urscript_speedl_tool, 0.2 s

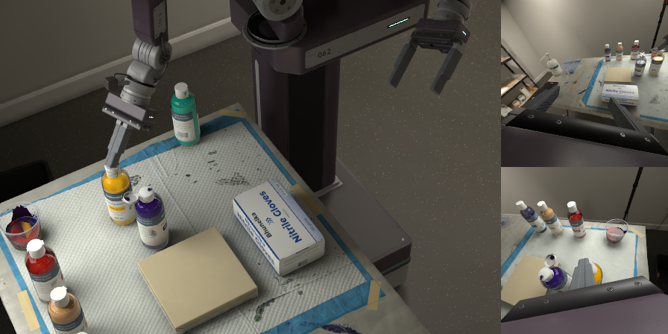R -368 1346 1267, -40 73 -56, -81 0 58, 0. L 290 1172 1298, -50 46 -74, -60 43 67, 110. Camera 2306, -3 74 68, 100 4 0

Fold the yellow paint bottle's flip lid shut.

speedl(in_tool([-0.022, 0.001, 0.017, 0.00, 0.00, 0.00]), a=5) # right
rq_move(255) # right
speedl(in_tool([-0.002, 0.000, -0.005, 0.00, 0.00, 0.00]), a=5) # left
rq_move(0) # left
